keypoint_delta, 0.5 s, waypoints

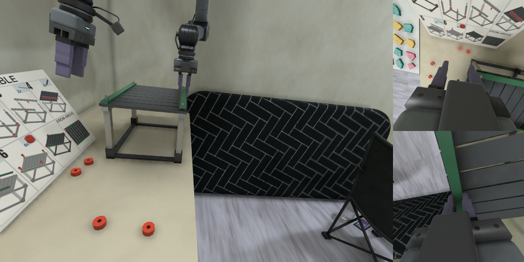R -39 152 773, 0 100 0, -100 0 -5, 21. L -304 78 459, -20 97 -11, -6 10 99, 48. Base. Camera 381, 5 40 91, 99 -12 0

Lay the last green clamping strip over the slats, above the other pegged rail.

R500508500479501498521501500 B500500500
